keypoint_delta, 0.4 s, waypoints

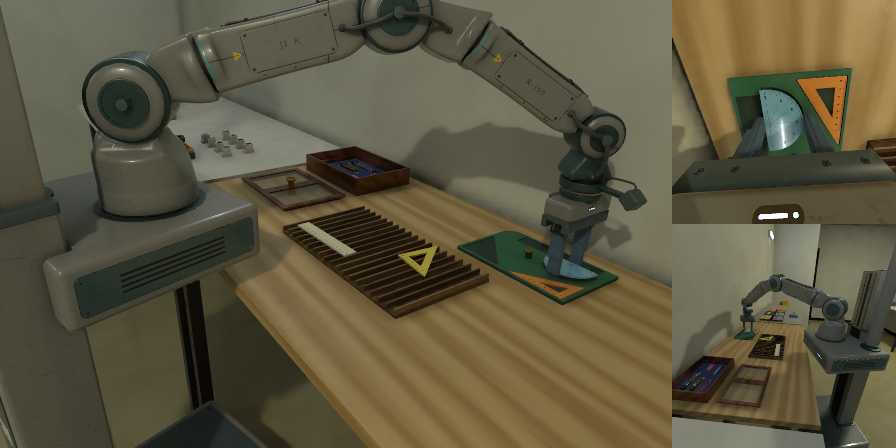R 390 413 768, -1 100 0, -84 -1 -54, 50. Base. Camera 437, 0 41 91, 100 0 0

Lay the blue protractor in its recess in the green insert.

R500504500497500498504500502 B500500500
